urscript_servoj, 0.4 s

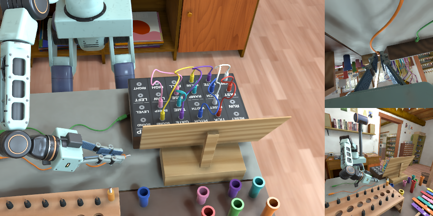R joints 21 68 15 60 38 82 51, 610 85 48, -17 83 -53, -98 -20 0, 11. Torso joints 265. Base. Camera 1192 105 933, -64 11 -76, 11 99 5
servoj([0.3617, 1.1926, 0.2631, 1.0557, 0.6587, 1.4322, 0.8872])
rq_move(235)
set_torso([0.265])
set_base([0.000, 0.000, 0.0000])

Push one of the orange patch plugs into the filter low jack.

servoj([0.3952, 0.9087, 0.2522, 1.3788, 0.6058, 1.3383, 0.7830])
rq_move(255)
